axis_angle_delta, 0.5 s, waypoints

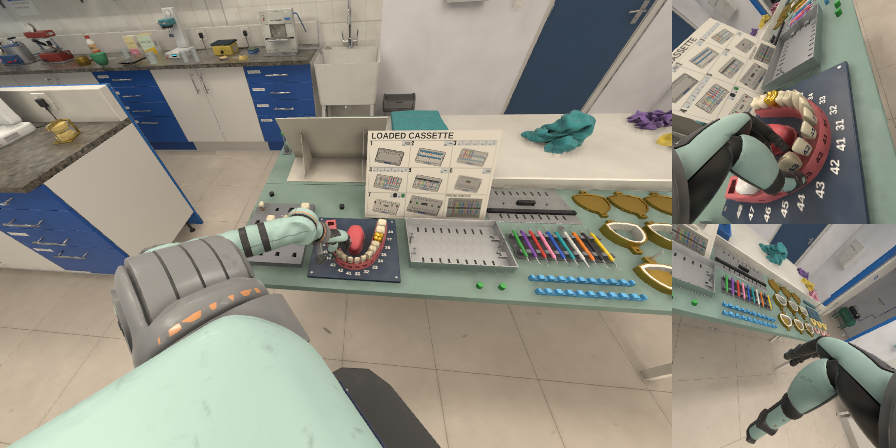R 439 -224 1041, 0 0 -100, 100 0 0, 81, tips 13 -10 103, 18 89 104, 3 90 105. L 330 414 830, 0 0 -100, -100 5 0, 19, tips 12 -17 105, 12 -61 105, 5 -37 59. Base. Head 52 45. Camera 78 66 1429, 39 55 -74, 78 -62 -5

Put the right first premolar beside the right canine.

right position: 0.0 0.0 0.0; rotation: 0.98 0.18 -0.01 0.1
left position: -0.2 0.7 3.9; rotation: 0.00 0.02 1.00 1.8; gripper: 2.1; thumb: 0.0 0.0 0.0; index: 0.0 -0.1 0.0; middle: 0.0 0.0 0.3
base: 0.0 0.0 0.0
head: -0.1 0.0
